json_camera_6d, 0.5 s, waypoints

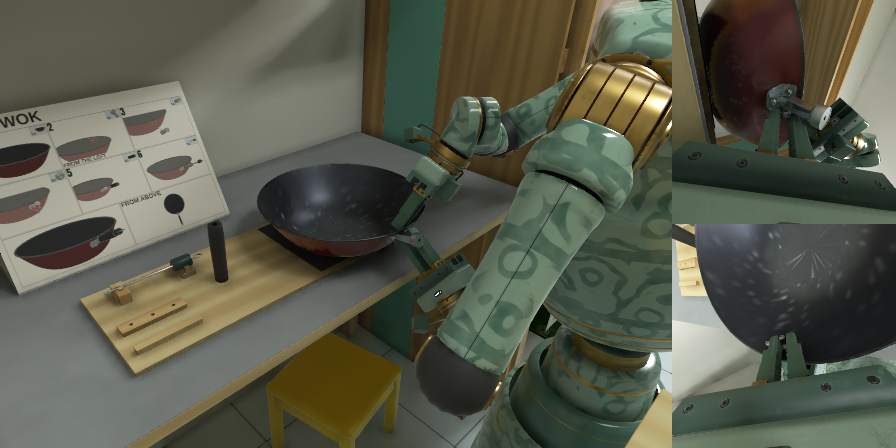R 115 -3 882, -54 79 30, 44 -4 90, 9. L 130 25 881, -54 -80 26, 45 -54 -71, 12. Base. Camera 537, 1 -87 -50
{"right": {"position": [0.115, -0.003, 0.882], "rotation": [-0.720, -0.611, 0.331, 0.442, -0.036, 0.896], "gripper": 0.009}, "left": {"position": [0.130, 0.025, 0.881], "rotation": [-0.712, 0.267, -0.649, 0.448, -0.538, -0.714], "gripper": 0.012}, "base": [0.000, 0.000, 0.000]}

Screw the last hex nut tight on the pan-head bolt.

{"right": {"position": [0.115, -0.003, 0.882], "rotation": [-0.721, -0.609, 0.330, 0.441, -0.036, 0.897], "gripper": 0.006}, "left": {"position": [0.130, 0.024, 0.880], "rotation": [-0.740, 0.300, -0.602, 0.402, -0.521, -0.753], "gripper": 0.002}, "base": [0.000, 0.000, 0.000]}
